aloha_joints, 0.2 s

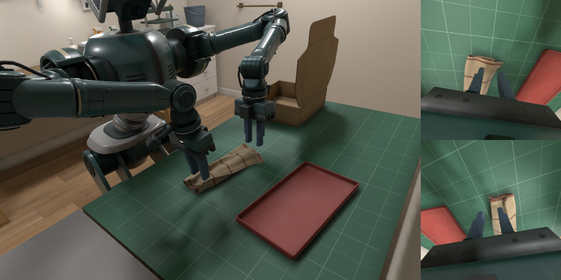R joints 109 38 -110 121 -84 68 -6, 386 -98 65, 7 13 -99, -99 9 -6, 30. L joints 109 38 -110 117 -83 70 -20, 406 114 65, 7 -8 -99, 99 -9 8, 30. Torso joints 272. Base. Camera 791 -479 468, -60 63 -49, 75 66 -6
[1.895, 0.672, -1.928, 2.035, -1.457, 1.227, -0.350, 0.28, 1.897, 0.670, -1.919, 2.103, -1.462, 1.183, -0.105, 0.27, 0.272, 0.000, 0.000, 0.000]

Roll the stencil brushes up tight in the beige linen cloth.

[1.869, 0.634, -1.925, 1.919, -1.382, 1.251, -0.451, 0.28, 1.866, 0.654, -1.911, 2.004, -1.398, 1.200, -0.199, 0.27, 0.272, 0.000, 0.000, 0.000]
